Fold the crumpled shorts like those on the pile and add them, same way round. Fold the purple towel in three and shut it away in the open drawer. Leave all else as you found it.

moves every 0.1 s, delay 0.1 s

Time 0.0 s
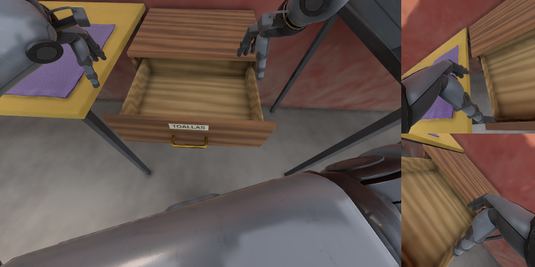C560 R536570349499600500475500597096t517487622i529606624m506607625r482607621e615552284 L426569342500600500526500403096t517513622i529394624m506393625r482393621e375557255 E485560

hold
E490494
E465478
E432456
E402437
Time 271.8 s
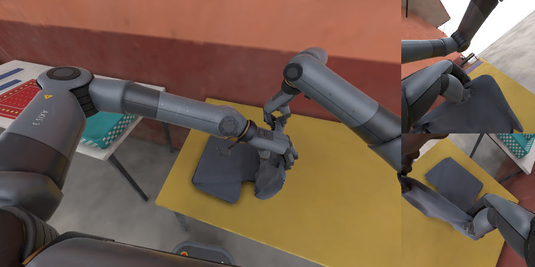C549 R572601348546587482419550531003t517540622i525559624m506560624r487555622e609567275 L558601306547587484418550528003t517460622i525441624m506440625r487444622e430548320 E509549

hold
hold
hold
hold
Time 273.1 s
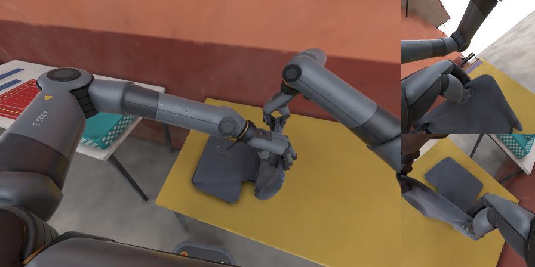C549 R572602348546587482419550531003t517540622i525559624m506560624r487555622e609568275 L557602306547586483418550529003t517460622i525441624m506440625r487444622e430549319 E509549

R495506501 L495506502e496505500
R494507501 L494507502e494508499
R493509502 L493509502e493508499
R493509502500500499500e498502501 L493509502e494508498
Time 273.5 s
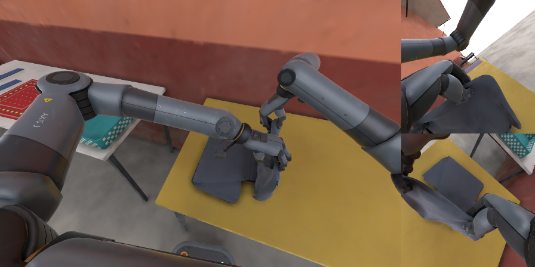C549 R569605348546587482419550531003t517540622i525559624m506560624r487555622e608569275 L555605307547587484418550528003t517460622i525441624m506440625r487444622e428550319 E509549

R493508502e496503503 L492508502e493509498
R492508502 L492508502e492510497
R492508503 L491507502e492509497
R491507503 L491507503e492508497
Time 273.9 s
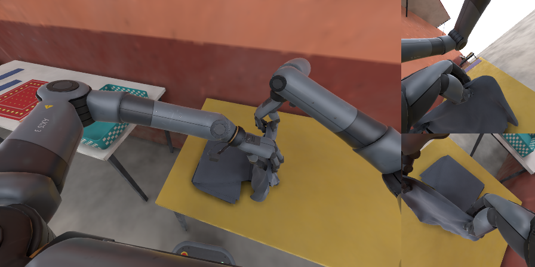C549 R566610349547586482420550531003t517540622i525559624m506560624r487555622e606571277 L552610308547586484418550529003t517460622i525441624m506440625r487444622e425555318 E509549

R491506503 L491507503e492507497
R491505503 L491505503e493505497
R490506502 L490506503e491508496
R490506503 L490505503e492507496
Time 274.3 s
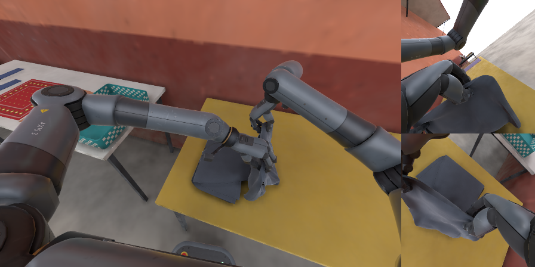C549 R562612351547586482419550531003t517540622i525559624m506560624r487555622e604572279 L548612309547587484418550528003t517460622i525441624m506440625r487444622e422557317 E509549

R490505503 L490505502e492506496
R490505503 L490505503e490508495
R490505504 L489505503
R489504504 L489504503
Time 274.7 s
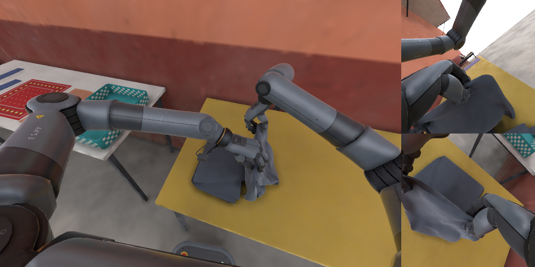C549 R558614352547586482420551531003t517540622i525559624m506560624r487555622e601573281 L543614311547587484418550528003t517460622i525441624m506440625r487444622e418560315 E509549

R488504503 L489504503
R489504503 L489504504
R489504503 L490503503
R490502503 L490503503
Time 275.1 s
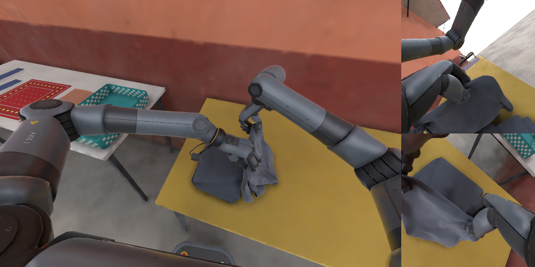C549 R553616354547586482419550531003t517540622i525559624m506560624r487555622e598574283 L539616312547587483418550528003t517460622i525441624m506440625r487444622e413563313 E509549

R492501503 L492502503
R493501503 L493502502
R494501502 L494500502
R495501501 L495500501
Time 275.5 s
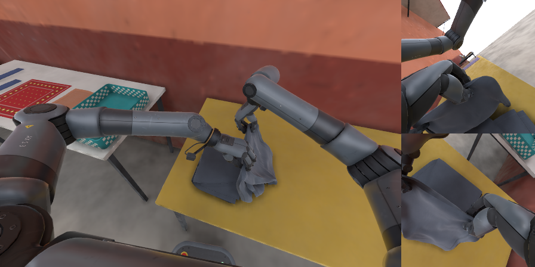C549 R550617355547586482419550531003t517540622i525559624m506560624r487555622e596574285 L535617313547587483418550528003t517460622i525441624m506440625r487444622e411564311 E509549

R497500501 L497500501
L499500500
hold
hold
hold
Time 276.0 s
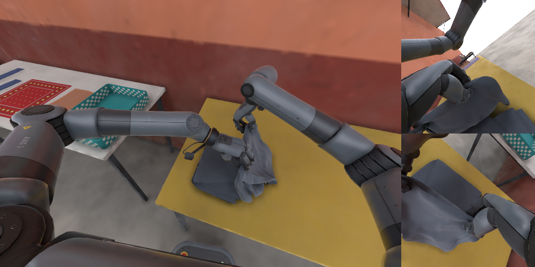C549 R549617356547586482419550531003t517540622i525559624m506560624r487555622e594575286 L534617314547587483418550528003t517460622i525441624m506440625r487444622e409565310 E509549

hold
R498501500 L498501500
R497503501 L496503501
R495504501 L495504502
R494504502500500499500 L494504502500500499500
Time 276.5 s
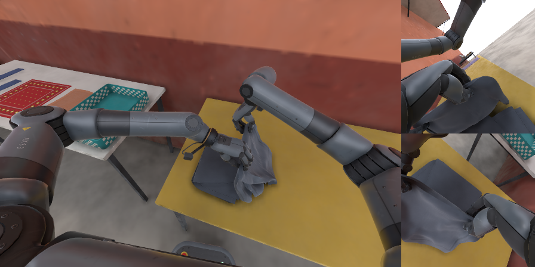C549 R548618356547586482419550531003t517540622i525559624m506560624r487555622e594575286 L533618314547587483418550528003t517460622i525441624m506440625r487444622e409565310 E509549

R492505502 L493505502
R491507502 L492506502
R491508503500500499500 L490508503500500499500
R490508504 L490509503
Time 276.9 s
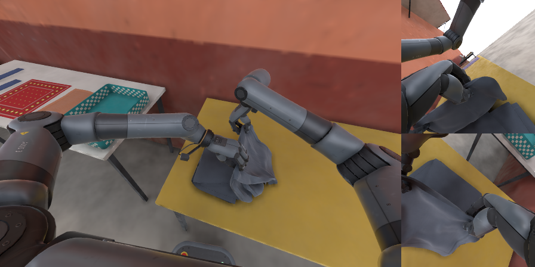C549 R545621357548586482420551531003t517540622i525559624m506560624r487555622e592576288 L530621315548586483419551528003t517460622i525441624m506440625r487444622e407568308 E509549

R489509504500500499500 L489509504500500499500e494503495
R488509504 L488509504e494505494
R488509503500500499500 L488509504500500499500e493507493
R488509503 L489509503
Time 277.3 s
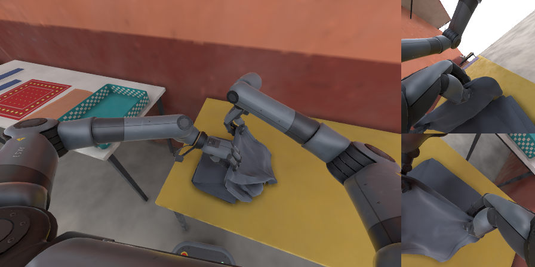C549 R540625359549585481421552531003t517540622i525559624m506560624r487555622e587577290 L525625317549585483419552528003t517460622i525441624m506440625r487444622e404570305 E509549

R488509504500500499500 L488509504499500499500
R488509504 L488509504
R489509504 L488509504500500499500
R488509504500499499500 L488509504
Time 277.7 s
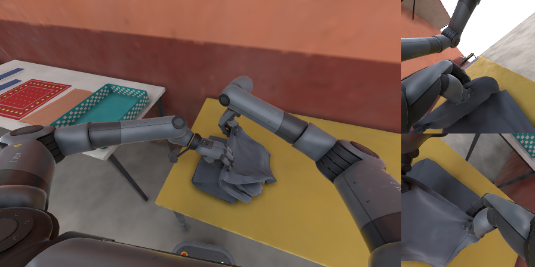C549 R535629360550585481421553531003t517540622i525559624m506560624r487555622e582578292 L520629318550585482420553528003t517460622i525441624m506440625r487444622e401573302 E509549

R488509504 L488509504500500499500
R488509504500500499500 L488509504
R488509504 L488510504499500499500
R488509503500500499500 L488509504
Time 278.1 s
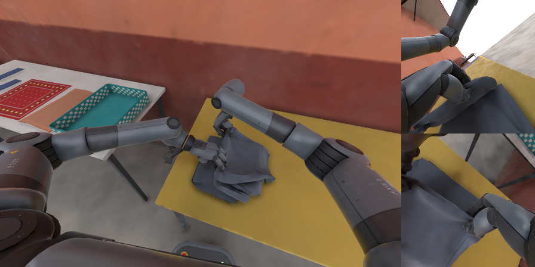C549 R530633362551584481422555531003t517540622i525559624m506560624r487555622e577578294 L515633320551584482421554528003t517460622i525441624m506440625r487444622e399576299 E509549

R488509503 L488508504500500499500
R488508504500500499500 L488509504e497501496
R488508504 L488509504
R487508504 L488509504500500499500
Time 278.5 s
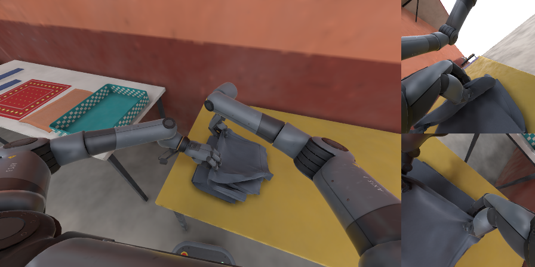C549 R525637364552583480423556530003t517540622i525559624m506560624r487555622e570579296 L510637322552583482421555528003t517460622i525441624m506440625r487444622e398579297 E509549

R488509504500500499500 L488508503
R489508504 L489508504
R490507503 L490507503
R491506503 L491506503499500499500
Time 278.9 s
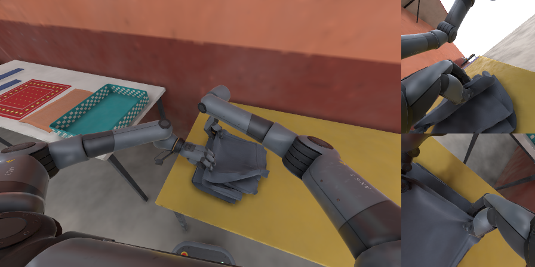C549 R520641366553582480423557530003t517540622i525559624m506560624r487555622e563579297 L505641324553583482422556527003t517460622i525441624m506440625r487444622e397580295 E509549

R492505503 L492505503
R493504502500500499500 L494505502
R494504501 L495504502
R496503501 L496503501
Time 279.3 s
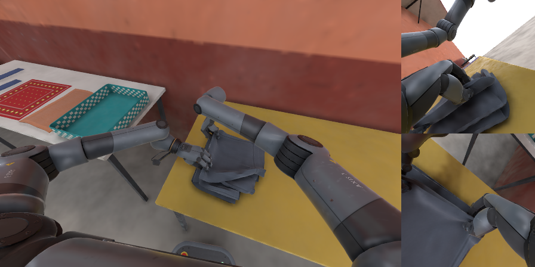C549 R517643367554582480424557530003t517540622i525559624m506560624r487555622e558579298 L502643325554582481422557527003t517460622i525441624m506440625r487444622e396582293 E509549

R498501501 L497502501
hold
hold
hold
R499501500 L499500500
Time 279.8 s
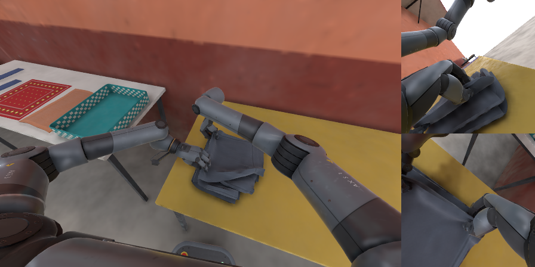C549 R516644367554582480424557530003t517540622i525559624m506560624r487555622e556579298 L501644325554582481422557527003t517460622i525441624m506440625r487444622e396582293 E509549

R497502500 L498501500
R496502501499500500500 L497502500
R496502501 L496503500
R495503501 L496503501
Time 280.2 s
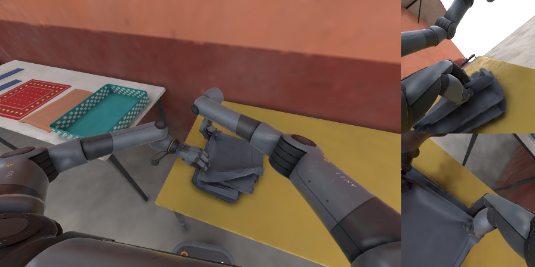C549 R515645367554582479424558530003t517540622i525559624m506560624r487555622e555579298 L500645325554582481422557527003t517460622i525441624m506440625r487444622e396582293 E509549

R496503501 L497503501500499499500
R496503501 L497503500
R496503500 L496503500
R497502500 L497503501
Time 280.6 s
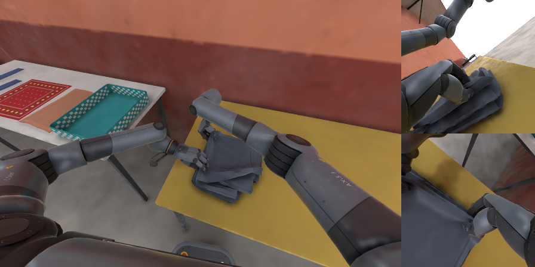C549 R513647368554582479424558530003t516540622i525559624m506560624r487555622e551579298 L499646326555582482423558526003t517460622i525441624m506440625r487444622e395583292 E509549

R497501500 L498502501
R498501500500499501500 L499501500
hold
R500500500500500500500
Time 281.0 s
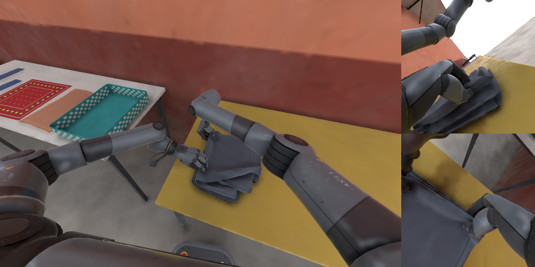C549 R512647368553582479423557529003t517540622i525559624m506560624r487555622e550579298 L498647326555582482423558526003t517460622i525441624m506440625r487444622e395583292 E509549

hold
Rt503521490i499485494m500492497 Lt503478491i499514495m500509496
Rt503517493i499487496m500493498 Lt503482493i499511496m500508497
Rt502515494i499489496m500494498 Lt502484494i499510497
Rt502510496i499492497m500496498r500500499 L499499500t502489496i499508497m500506497r500501499
R499499500t501501500i500497499m500499499r500504499 Lt501499499i500503499m500502498r500497499
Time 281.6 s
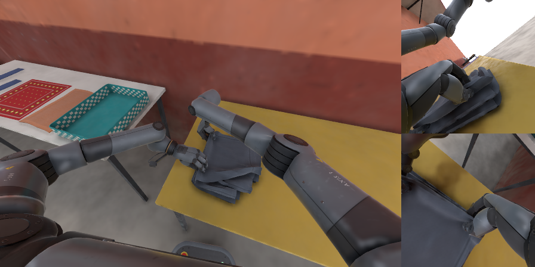C549 R512647368553582479423557529003t517540622i525559624m506560625r487555622e550579298 L498647326555582482423558526004t517461622i525440624m506440625r487444622e395583292 E509549

Rt500494501i500501500m500501500r499506500 Lt500506501i500499500m500500499r500495499
Rt500492501i500503500m500502500r499506500 Lt500507501i500498501m500498500r499494499
Rt500491501i500505500m500504500r500505500 Lt500508501i500495501m500496500r500495500
Rt500493501m500503500 Lt500507501
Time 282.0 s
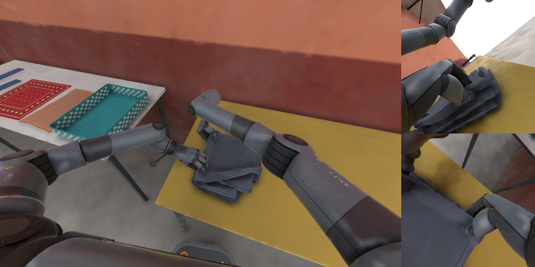C549 R512647368553582479423557529012t517533623i525562625m506561624r486561621e550578298 L498647326555582482423558526012t517467623i525439625m506439625r486439621e395583291 E509549

Rt500498500i500502500 L500499500t500502500i500498500m500498500
Rt500498500i500502500m500502500r500503500 Lt500501500i500499500m500498500r500498500e500496503
R500499500m500502500r500503500 Lt500501500i500498500m500497500r500497500
Rm500502500
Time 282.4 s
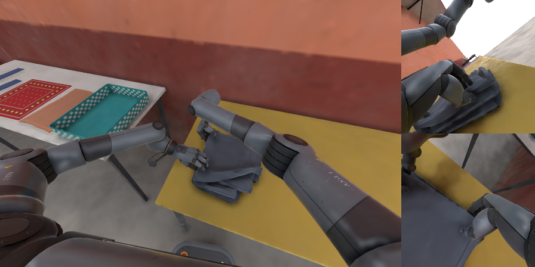C549 R512647368553582479423557529020t517528624i525565625m506565625r486565621e550578298 L498647326555582482423558527019t517471624i525436625m506435624r486436621e395582292 E509549

Lm500499500
Rt500498500i500502500m500503500r500503500 Lt500502500i500498500m500499500r500498500
Rt500497500i500503500m500503500 Lt500503500i500497500m500497500r500497500
R500499500 L499499500
Rr500501500
hold
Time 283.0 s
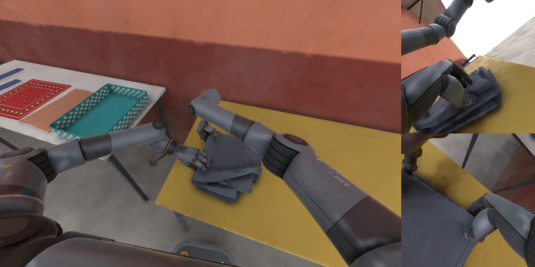C549 R512647368553582479423557529027t517525624i525569625m506569625r485569621e550578298 L498646326555582482423558526027t517475624i525432625m506431624r485431621e395582292 E509549

hold
Rt500497500i500502500m500502500r500502500 Lt500502500i500498500m500499500r500498500
Ri500503500m500503500r500503500 Lt500503500i500497500m500497500r500497500
hold
R499500500
hold
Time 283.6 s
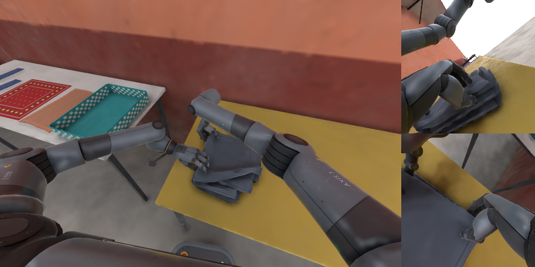C549 R512646368553582479423557529033t517522624i526572625m506572625r485572621e550578298 L497646326555582482423558526033t516478624i526429625m506428624r485428621e395582292 E509549

hold
R500499500t500497500i500502500m500502500r500502500 Lt500502500i500499500m500499500r500498500
Ri500503500m500503500r500503500 Lt500503500i500497500m500497500r500497500
Ri500502500 L500499500
hold
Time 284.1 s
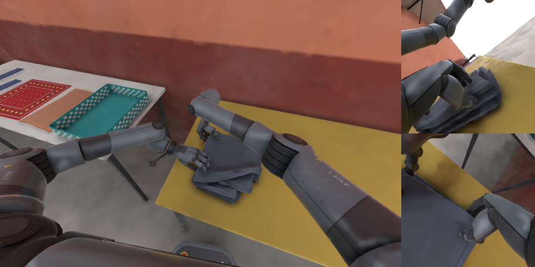C549 R512646368553582479423557529037t516520624i526574625m506574625r485574621e550578298 L497646326555582482423558526036t516479624i526427625m506427625r485426621e395582292 E509549

hold
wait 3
R498499501 L497499501
R495497502t500499500i500501500 L495498501t500501500r500499500
R491496503 L492497502
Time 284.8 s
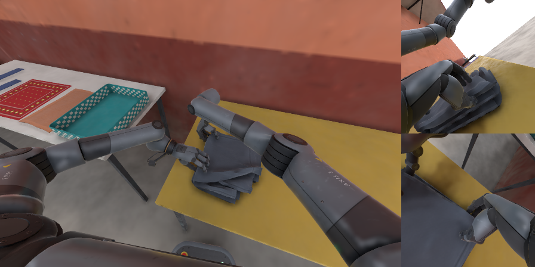C549 R512646368553582479423557529039t516519624i526574625m506575625r485575621e549578298 L497646326555582482423558526039t516481624i526425625m506425625r485425621e395582292 E509549

R490495503i500501500m500501500r500501500 L491496503500501500500i500499500
R489494503 L490494504
R491492503t500499500i500501500r500501500 L490492503t500501500m500499500r500499500
R494491502500502501500 L492492502500500501500
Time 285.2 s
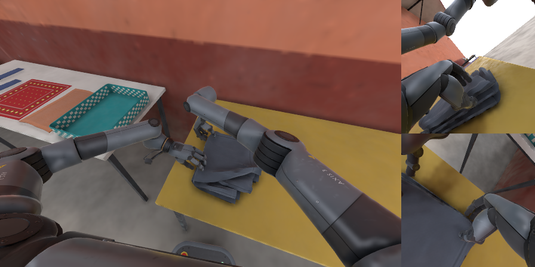C549 R508644370553582479423557529040t516519624i526575625m506576625r485576621e543575299 L493644328554582481423558527040t516482624i526425625m506425625r485424621e394580291 E509549

R496490501501502501500t500498500i500501500m500501500r500501500 L494491502501500502500t501502500i500499500m500499500r500499500
R499490501501503501500 L496490502501500502500m500499500
R500490500501504502500i500501500m500501500r500501500 L496489501501500502500i500498500m500499500r500499500
R500489500501504503500r500501500 L497488501500500502500t500501500
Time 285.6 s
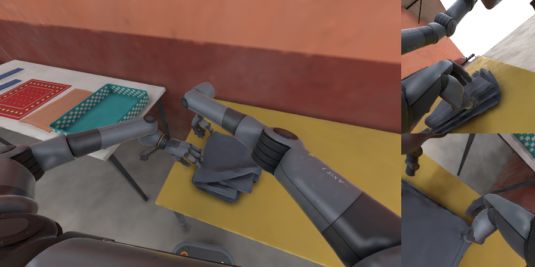C549 R505640370552583478424556532043t516517624i526576625m506577625r485576621e543574299 L490640329553583482422556527043t517483624i526424625m506424625r485423621e391577290 E509549

R500487500501504502500t501499500i500501500m500501500r500501500 L497487501500500502500m500499500r500499500
R500486501501504502500r500501500 L497487500501500503500
R500486500501504502500t500499500i500501500m500501500r500501500e512495503 L497486500t500501500m500499500r500499500
R501486500501504502500t500499500 L499486500501500502500
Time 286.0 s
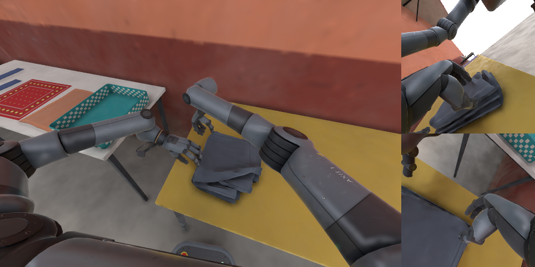C549 R505635371547585477424553537044t517516624i526577625m506577625r485577621e548574300 L488635329550585483420553528045t517484624i526423625m506423625r485423621e389573290 E509549

R500487500501503502500 L500487500
R500490500 L500490500500501501500
R500493500500502501500 L500492500500501501500
R500496500 L500495500500500501500
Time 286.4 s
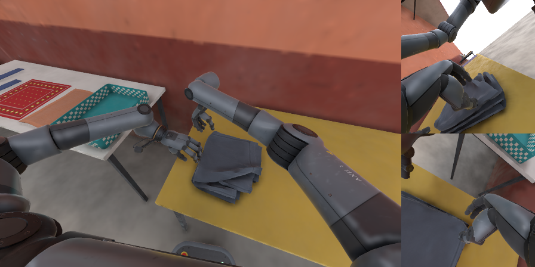C549 R505629371544586476424551541046t517516624i526578625m506578625r485578621e552572301 L488630329548586484419551529046t517484624i526423625m506422625r485422621e388569290 E509549

hold
hold
hold
R502498499501501500500 L498499500500498500500
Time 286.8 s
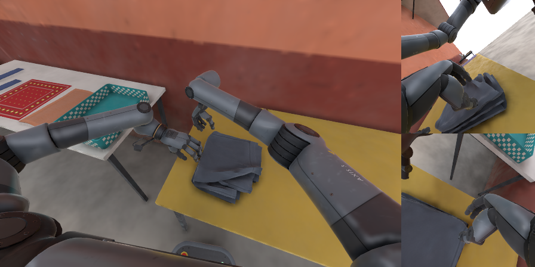C549 R505628371543587475425550542046t517516624i526578625m506578625r485578621e553572301 L488628329547587484418550529046t517484624i526423625m506422625r485422621e388568290 E509549

R505496499501503501500 L497497501500496501500
R508495498501504502500 L496495502500494502500
R509495497502505502500 L496494502500493502500
R510495497502505502500 L495494503500492502500
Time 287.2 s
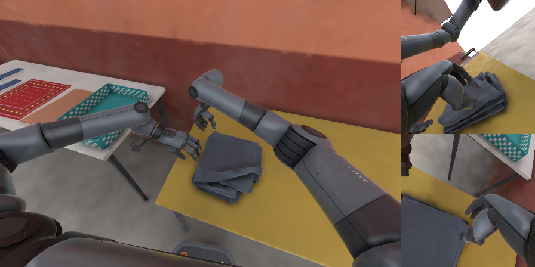C549 R507627370541588475426548547046t517516624i526578625m506578625r485578621e557573300 L487627330546588487415548523046t517484624i526423625m506422625r485422621e386566288 E509549

R511493497502506502500 L494494504500491502500
R513493497502507503500 L493493504500489503500
R514492496503508503500 L493492505500488503500
R516491495503509503500 L492491505500487503500
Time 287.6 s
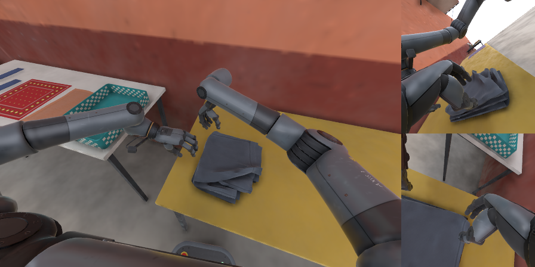C549 R512624369535590474429543555046t517516624i526578625m506578625r485578621e566575298 L484624332545589494411545510046t517484624i526423625m506422625r485422621e383561284 E509549

R518491495503510504500 L492491506500486503500
R519491495503510504500 L492492507500486504500
R519492494504510504500 L492492507500485504500
R519493494504510504500 L492493508500485504500
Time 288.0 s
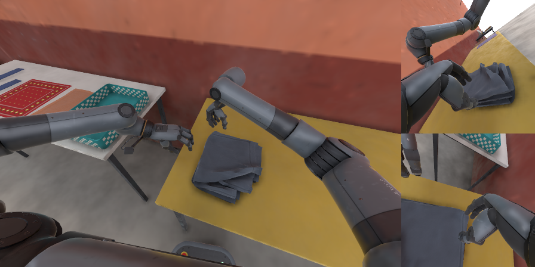C549 R520620367526593475436536567046t517516624i526578625m506578625r485578621e576578294 L480621335540592502409540491046t517484624i526423625m506422625r485422621e380553280 E509549

R519494493503510503500 L493494508500485504500
R519494494503510503500 L493495508500485504500
R519495494503510504500t500499500i500501500m500501500r500501500 L493495509500485504500t500501500i500499500m500499500r500499500
R517497494504509503500 L494496509499487503500
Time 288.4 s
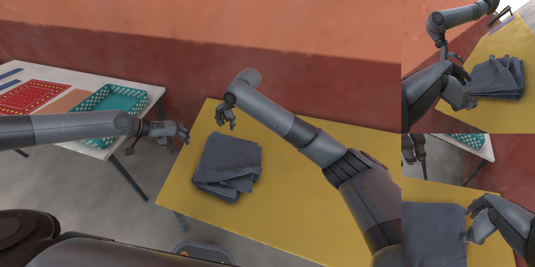C549 R528617364517596477445529578046t517516624i526578625m506578625r485578621e586581288 L476618339533594511411535471046t517484624i526423625m506422625r485422621e378544276 E509549

R514498495504508501500 L496496507498489502500
R514498495503508501500 L496497507498489501500
R516497494504509501500 L496497508498487501500
R518497493505509501500r500501500 L495497509497486502500i500499500
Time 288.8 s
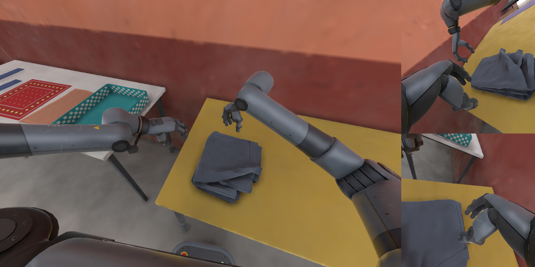C549 R534616362512597480455523586047t517515624i526579625m506579625r485579621e593584282 L475617343528595513416531455047t517485624i526422625m506421625r485421621e378541274 E509549

R520497493505510501500e518501483 L494497510497485503500
R520498492505510501500t500499500i500501500m500501500 L495496511498485503500t500501500m500499500r500499500
R521498492505510501500 L495497512498484502500
R520498492505510501500 L495497513498484502500
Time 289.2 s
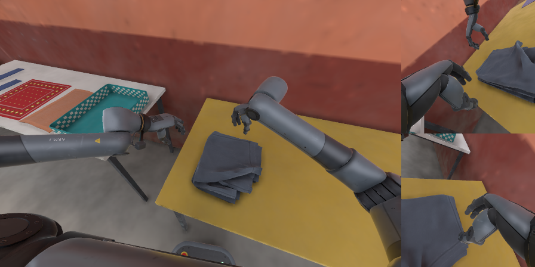C549 R542615359508599487468515594048t517515624i526579625m506579625r485579621e601585275 L472616347521597515427526436048t517485624i526421625m506421625r485421621e377547273 E509549

R520497492505511501500 L495497513497485502500
R520498492505511501500t500499500i500501500r500501500 L495497512497485502500t500501500i500499500
R521499491505510501500 L496498512497485503500
R521499491505510501500m500501500 L496498512497486503500m500499500r500499500e503507510
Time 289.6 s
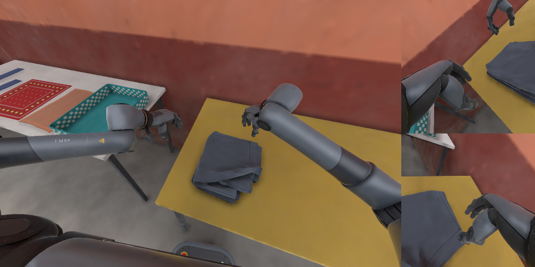C549 R551614355504600493484507598049t517514624i527580625m506580625r484580621e607587266 L470614352515598514444520420049t517486624i526421625m506420625r484420621e377551274 E509549

R521498492505510501500 L497498512497486502500e504506512
R520499492505510501500 L497499512497486502500
R519499492504509501500 L497499512498487503500
R517499492504508501500t500499500r500501500 L497498511498488503500t500501500i500499500
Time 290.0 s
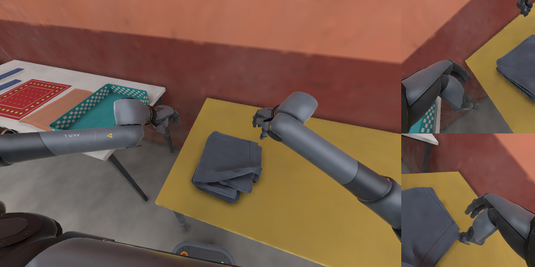C549 R560614352502600501499499600050t517513624i527580625m506581625r484580621e611588257 L468614358509599512461515409050t517487624i527420625m506419625r484420621e379554279 E509549

R516500493504508500500 L498499510498489502500
R514500494503507500500 L498499509498490502500
R512500494503506500500 L498500508498492502500
R511500495503505501500 L499500507499493501500
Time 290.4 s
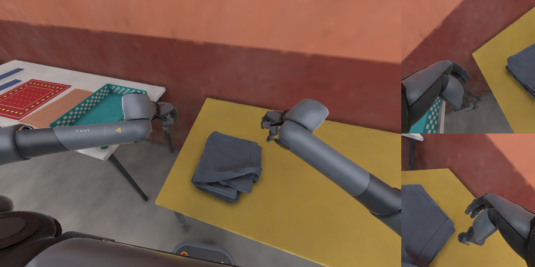C549 R566613349502600506510494599051t517513624i527580625m506581625r484581621e614589250 L467613362504599510476511404051t517487624i527420625m506419625r484420621e382558284 E509549

R509500496502504501500 L499500505499494501500
R507500497501503500500 L499500504499495501500
hold
R501500499500501500500
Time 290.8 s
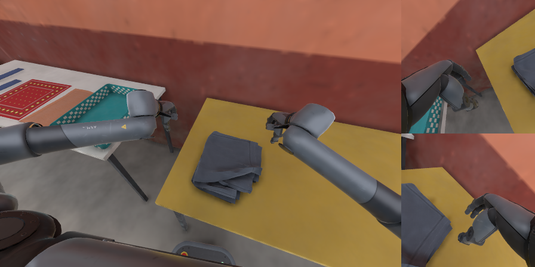C549 R570613348501600509515491598051t517513624i527580625m506581625r484581621e615589246 L466613364502600509484509402051t517487624i527420625m506419625r484420621e384560287 E509549

hold
hold
hold
B499500496
B498500491
